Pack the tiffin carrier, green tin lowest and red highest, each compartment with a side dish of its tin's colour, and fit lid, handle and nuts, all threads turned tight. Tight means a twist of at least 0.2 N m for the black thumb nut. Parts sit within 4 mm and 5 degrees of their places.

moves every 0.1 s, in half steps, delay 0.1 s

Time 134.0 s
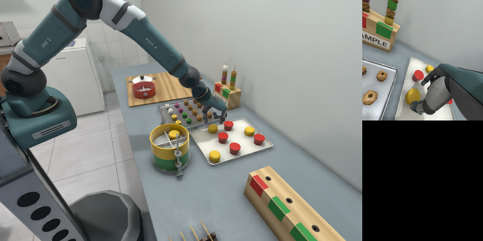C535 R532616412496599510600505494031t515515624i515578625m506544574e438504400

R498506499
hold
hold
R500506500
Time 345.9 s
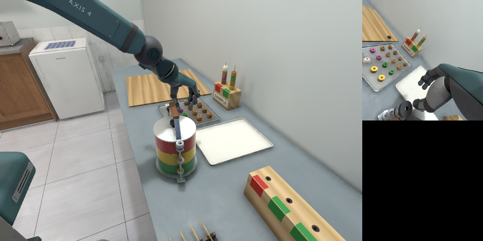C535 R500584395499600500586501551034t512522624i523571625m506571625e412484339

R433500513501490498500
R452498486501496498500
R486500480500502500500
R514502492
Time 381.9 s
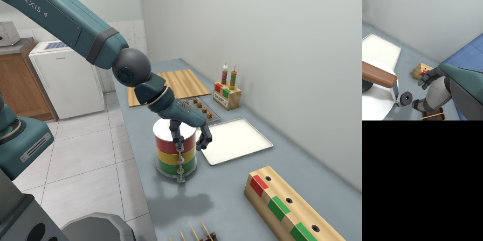C535 R504583343500600500599500486036t512519624i524571625m507571625e403482353

R489500569500486500500
R469498542t501502500
R475498503500500500500
R497502484502504501500
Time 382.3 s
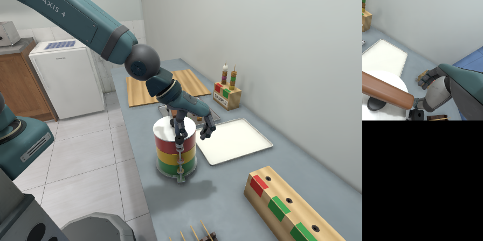C535 R506583353500600499600500494033t515522624i524571625m507571625e403482356

R512502481502504501500
R514500475500506500500t495499500
R506500468500506500500t494499500
R490502470500504500500t493498500
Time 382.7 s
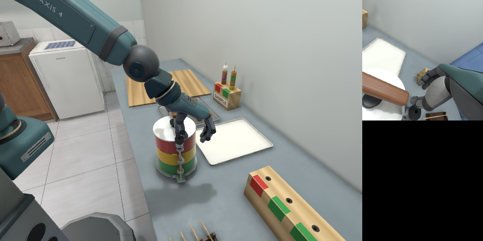C535 R507583349500600500600500491031t519524624i524571625m507571625e404482355

R479502477500504500500
R472502489t495495500
R474502496t497493501
R483502489500502500500t500491501
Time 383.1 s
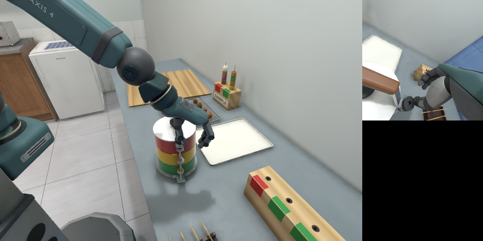C535 R504583345500600500599500487027t512528623i524571625m507571625e402481354

R501502481500504500500t502491501
R534500494500500500500t503496501
R557500519500494500500t503501500
R531502554500488500500t503503500
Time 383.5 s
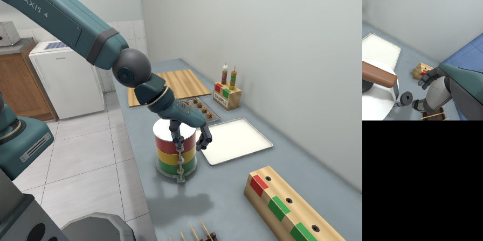C535 R504583343500600500599500486036t512519624i524571625m507571625e403482353

R489500569500486500500t502503500
R469498542
R477498504500500500500
R497502484500504500500
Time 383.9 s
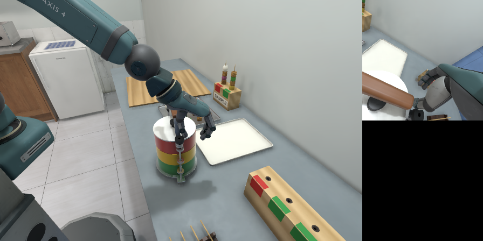C535 R506583353500600500600500494033t515522625i524571625m507571625e403482356

R512502481500504500500
R512502475500504500500t495500500
R506500468500506500500
R492502469500506500500t493498500
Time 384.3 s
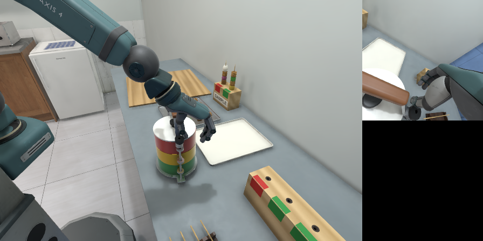C535 R507583349500600500600500491031t520524624i524571625m507571625e404482355

R479502477500504500500t493496500
R472502489
R474502496t497493500
R483502489500502500500t500492501
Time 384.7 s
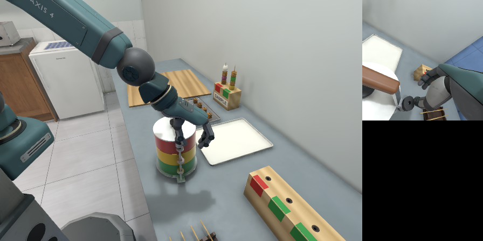C535 R504583345500600500599500488028t512527624i524571625m507571625e402481354

R495502479500504500500t502493501
R503500482500504500500t503497501
Rt503501500
Rt503503500
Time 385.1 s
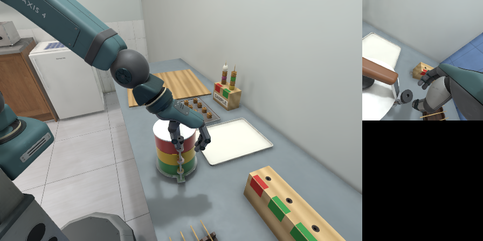C535 R502583342500600500599500486035t512520625i524571625m507571625e401481353

hold
R504500500
R531500509500498500500
R552500526500494500500
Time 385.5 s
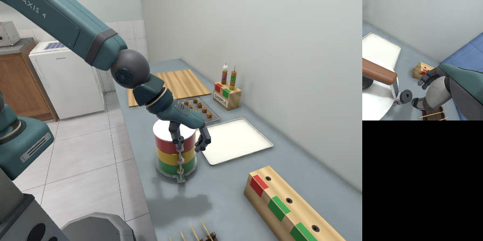C535 R502583342500600500599500485033t515522625i524571625m507571625e401481353

R532500552500488500500
R495500571500486500500
R472498547
R476498508500500500500
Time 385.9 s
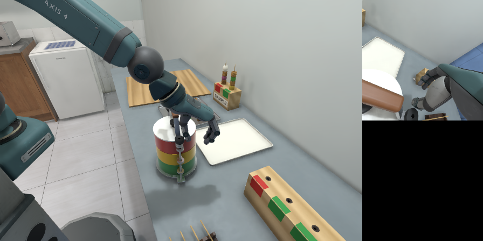C535 R508583351500600500600500492033t515523625i524571625m507571625e405483355

R496500483500504500500
R510500478500504500500
R511502472500506500500t495499500
R504502467500506500500
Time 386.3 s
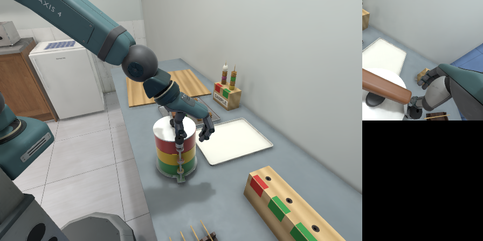C535 R506583351500600500600500492032t520524625i524571625m507571625e403482355

R489502472500504500500t493497500
R475502480500504500500t493496500
R471502491t495494500
R473502498t497492501
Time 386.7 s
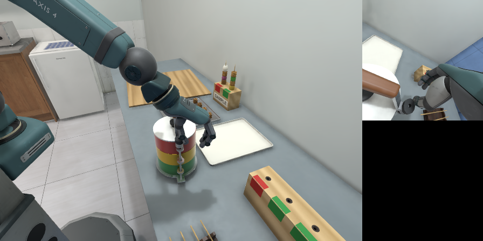C535 R505583345500600500599500488028t514528624i524571625m507571625e403481354

R485502490500502500500t500491501
R499502480t503492501
R533500493500500500500t504497501
R558500516500496500500t503502500
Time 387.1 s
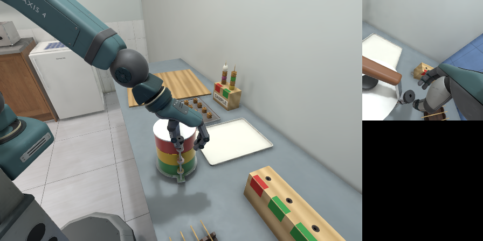C535 R502583343500600500599500486036t511520624i524571625m507571625e401481353

R535502549500490500500t502504500
R495500569500486500500
R472498545
R476498508500500500500
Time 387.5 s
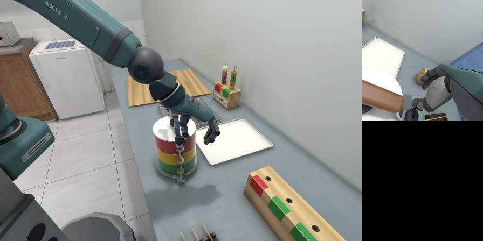C535 R508584351500600500600500492033t514522624i524571625m507571625e405483355

R496502483
R510500478500504500500
R511500472500506500500
R501502468500506500500t495498500
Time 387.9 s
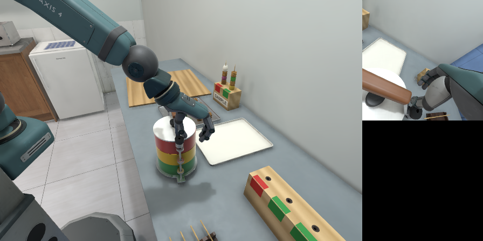C535 R506583350500600500600500492031t519524624i524571625m507571625e404482355

R487502472500504500500t494497500
R475502480500504500500t494495500
R471502491t495493501
R473502498t497492501
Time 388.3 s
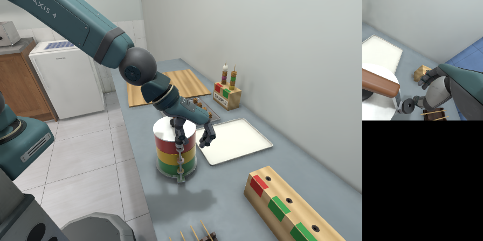C535 R505583345500600500599500487027t514528623i524571625m507571625e403481354

R485502490500502500500t500491501
R501502481t502492501
R534500494500500500500t503497501
R556500517500496500500t503502500
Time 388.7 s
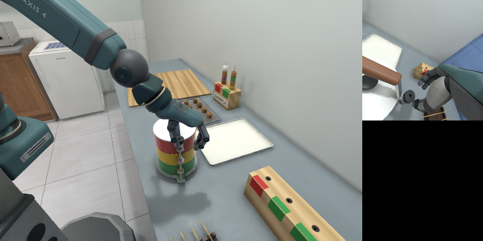C535 R502583343500600500599500486035t512520624i524571625m507571625e401481353

R535502549500490500500
R495500569500486500500t501503500
R472498545t501502500
R476498506500500500500
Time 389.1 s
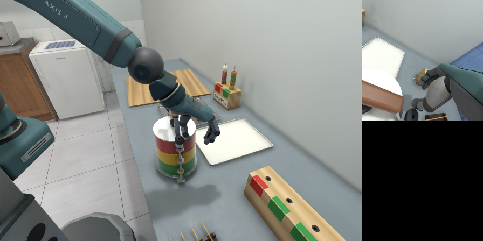C535 R508584351500600500600500492034t515522624i524571625m507571625e405483355

R496502483
R510502478500504500500
R510502474500504500500t496498500
R501500468500506500500t495498500
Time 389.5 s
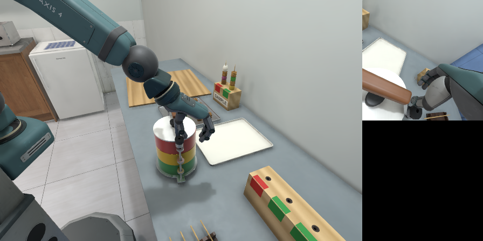C535 R506583350500600500600500492031t519525624i524571625m507571625e404482355

R487502472500506500500t494497500
R476502478500504500500t494495500
R471502491t495493500
R473502498t497492501
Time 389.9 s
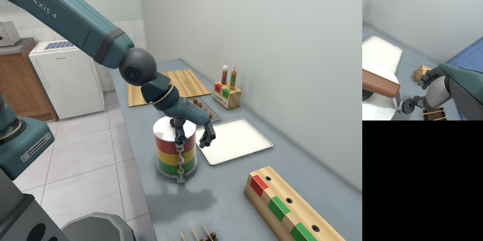C535 R505583345500600500599500488028t514528623i524571625m507571625e403482354

R484502492500502500500t500491501
R501502481500504500500t502492501
R535500492500500500500t503497501
R556500515500496500500t503502500
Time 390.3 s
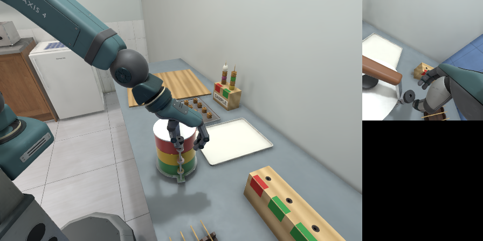C535 R502583343500600500599500486036t512520624i524571625m507571625e401481353

R535502549500490500500t503504500
R495500571500486500500
R472498547t501502500
R476498508500500500500
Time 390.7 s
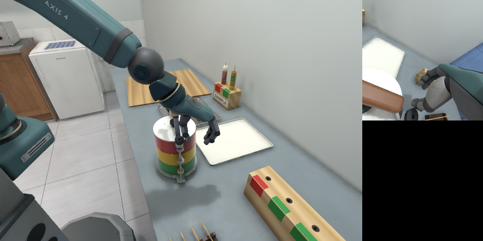C535 R508584351500600500600500492034t515522624i524571625m507571625e405483355

R496502483
R510502478500504500500
R511500472500506500500t496499500
R502500467500506500500t494499500
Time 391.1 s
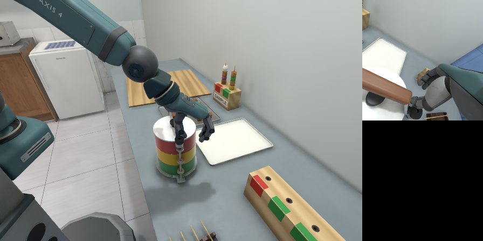C535 R506583351500600500600500492032t520524624i524571625m507571625e404482355

R487502472500504500500t493497500
R477502481500504500500t493496500
R471502491t495494501
R473502498t498492501
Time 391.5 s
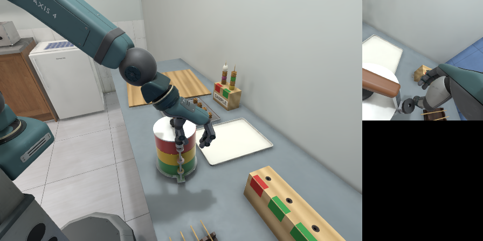C535 R505583345500600500599500488028t514528623i524571625m507571625e403482354

R483502489500502500500t500491501
R495502479500504500500t502492501
Rt503496501
Rt503502500
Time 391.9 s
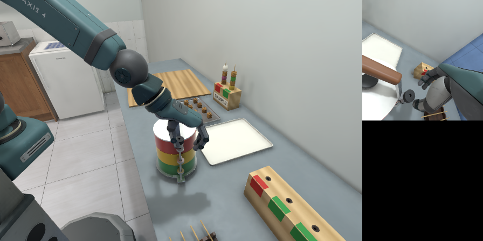C535 R501583343500600500599500486035t512520624i524571625m507571625e401481353

R499500497
Rt502503500
R501500498t501502500
hold
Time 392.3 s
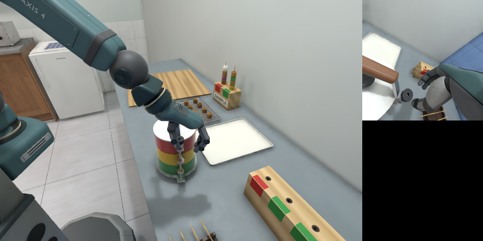C535 R501584342500600500599500485034t514522624i524571625m507571625e401481353

R518500504
R545500511500496500500
R545502534500492500500
R516502566500486500500
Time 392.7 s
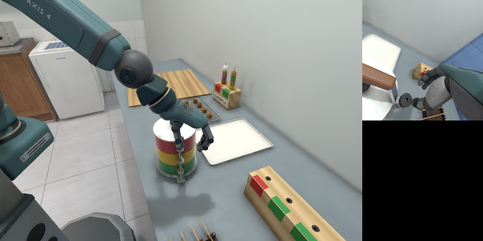C535 R506583343500600500599500486033t515523625i524571625m507571625e404482353

R484498565500488500500
R473498526500496500500
R486500492500502500500
R503502480500504500500
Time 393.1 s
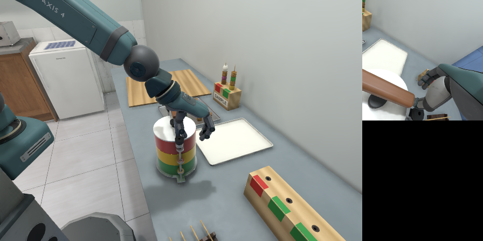C535 R505583352500600500600500493032t515523624i524571625m507571625e403482356

R509502476500506500500
R503502469500506500500t494498500
R492502469500506500500t493497500
R479502475t493496500
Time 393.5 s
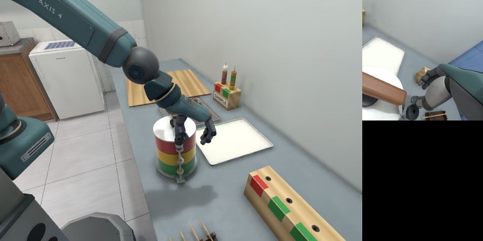C535 R506583348500600500599500490030t519526624i524571625m507571625e404482354

R473502488500502500500t494495500
R471502498t496493500
R478502496t499492501
R487502484499504502500t502490502
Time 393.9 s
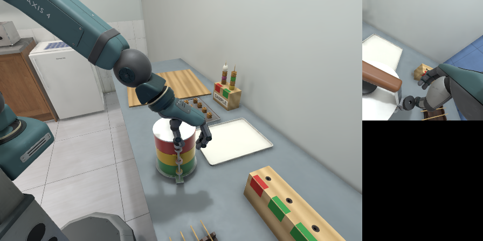C535 R502583344500600500599500487028t510528623i524571625m507571625e401481354

R514502486t504491502
R549500499500500500500t504497501
R553500531500492500500t503503500
R519500563500486500500
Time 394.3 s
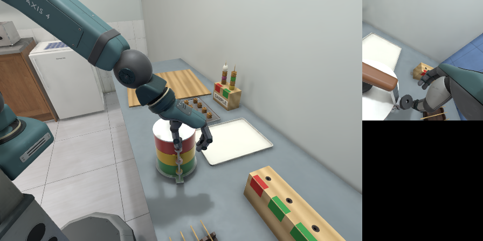C535 R505584343500600500599500486037t513518625i524571625m507571625e404482353

R486498561500488500500
R473498526501496498500
R485500494501502498500t500501500
R503502480500504500500
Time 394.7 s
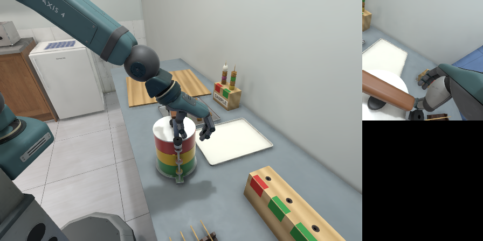C535 R505583352500600500600500493034t515522625i524571625m507571625e404482356

R511500476500504500500
R505500470500506500500
R492500471500506500500t498500499
R481500478
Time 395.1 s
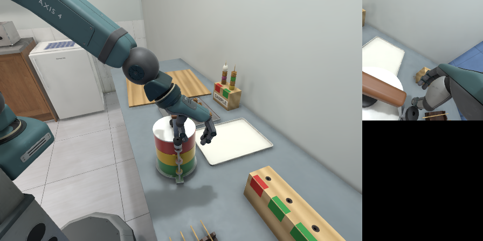C535 R506584348500600500599500490031t516524625i524571625m507571625e404482354

R475500488500502500500t498497500
R473502498
R476502495500502500500t499492501
R485502484499504502500t501489502
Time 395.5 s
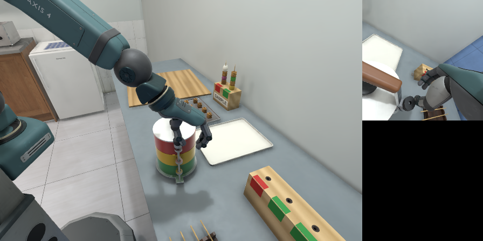C535 R503583344500600500599500487025t513531623i524571625m507571625e401481354

R494502481t502487502
R500502487500502500500t502489502
Rt501499500
Rt501503500
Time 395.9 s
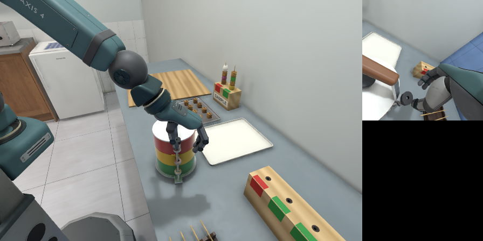C535 R501584342500600500599500485037t515519625i524571625m507571625e400480353

Rt500505500
R496494494500502500500t500503500
R489488485500504500500
R477474470500506500500
